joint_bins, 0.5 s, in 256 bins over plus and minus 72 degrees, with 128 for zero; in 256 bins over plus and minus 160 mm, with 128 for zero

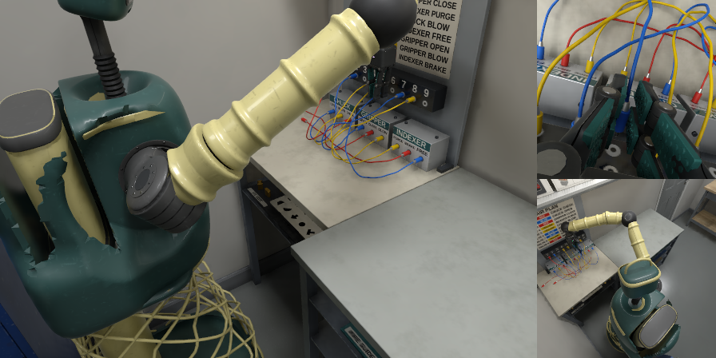R joints 127 17 54 85 -51 -75 50, 803 2 1077, 0 0 -100, -1 100 0, 12. Torso joints 578. Base. Camera -24 -911 1585, 35 75 -56, 88 -47 -9

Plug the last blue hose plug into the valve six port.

126 126 128 122 129 127 125 0 128 128 128 128
